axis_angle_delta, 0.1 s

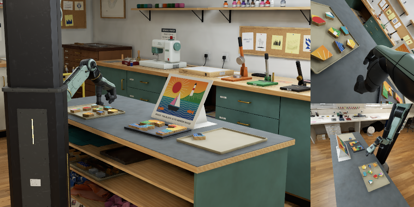R 446 -206 92, -9 -12 -99, 84 -54 -1, 28, tips 22 23 128, 22 89 130, 8 53 90, -13 49 79. Base. Camera -2019 -658 599, 98 7 -20, 7 -100 0

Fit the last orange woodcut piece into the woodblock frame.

position: 2.7 4.2 -0.9; rotation: -0.61 0.56 0.56 0.9; gripper: 2.8; thumb: 0.0 0.0 0.0; index: 0.0 0.0 0.0; middle: 0.0 0.0 0.0; ring: 0.0 0.0 -0.1
base: 0.0 0.0 0.0
